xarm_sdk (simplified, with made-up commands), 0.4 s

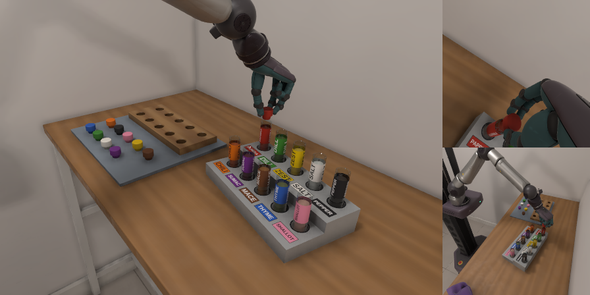R 712 23 159, 0 0 -100, 99 -10 0, 19, tips 15 28 124, 25 62 125, 7 63 125, -10 43 55, -22 42 51. Base. Camera 184 -438 435, 57 67 -48, 77 -64 2
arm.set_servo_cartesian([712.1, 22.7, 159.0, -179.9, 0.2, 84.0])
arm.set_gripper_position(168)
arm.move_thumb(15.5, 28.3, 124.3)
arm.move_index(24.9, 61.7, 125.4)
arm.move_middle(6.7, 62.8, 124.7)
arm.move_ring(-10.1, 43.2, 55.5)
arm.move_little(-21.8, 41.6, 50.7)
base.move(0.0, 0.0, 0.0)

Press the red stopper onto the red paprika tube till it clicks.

arm.set_servo_cartesian([712.1, 22.8, 142.2, -180.0, 0.2, 84.0])
arm.set_gripper_position(40)
arm.move_thumb(19.2, 55.4, 114.2)
arm.move_index(21.7, 46.9, 119.7)
arm.move_middle(5.9, 51.0, 119.1)
arm.move_ring(-10.2, 43.5, 55.3)
arm.move_little(-21.4, 41.5, 50.7)
